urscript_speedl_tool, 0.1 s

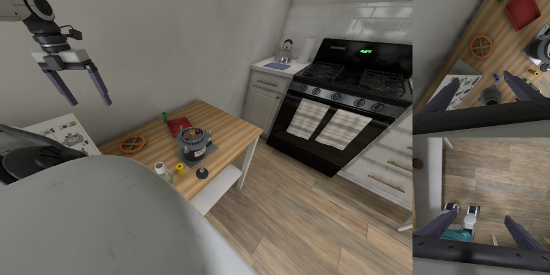R 315 208 -54, 0 100 0, 71 0 -71, 128. L -432 244 471, 0 100 1, 100 0 0, 119. Base. Head 45 42. Camera 564, 0 67 74, 100 0 0

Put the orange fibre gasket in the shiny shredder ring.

speedl(in_tool([0.000, 0.000, 0.000, 0.00, 0.00, 0.00]), a=5) # right
rq_move(0) # right
speedl(in_tool([0.000, 0.000, 0.000, 0.00, 0.00, 0.00]), a=5) # left
rq_move(18) # left
set_base([0.252, 0.000, -0.01])
set_head([0.00, 0.00])
